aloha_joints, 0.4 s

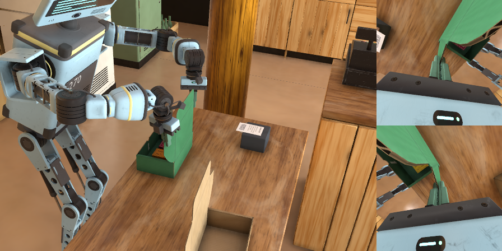R joints 113 35 -99 85 98 -75 -22, 563 -173 198, 6 16 -98, 94 -34 0, 2. L joints 98 31 -76 85 84 -89 -18, 560 144 199, 6 -16 -99, -94 -35 0, 2. Torso joints 471. Base. Camera 1059 -1475 1148, -26 81 -53, 95 32 4
[1.710, 0.543, -1.324, 1.478, 1.458, -1.546, -0.309, 0.02, 1.973, 0.612, -1.729, 1.481, 1.716, -1.305, -0.379, 0.02, 0.471, 0.000, 0.000, 0.000]

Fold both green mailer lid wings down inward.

[1.706, 0.556, -1.330, 1.572, 1.407, -1.543, 0.074, 0.00, 2.016, 0.625, -1.781, 1.581, 1.673, -1.262, 0.020, 0.00, 0.470, 0.000, 0.000, 0.000]
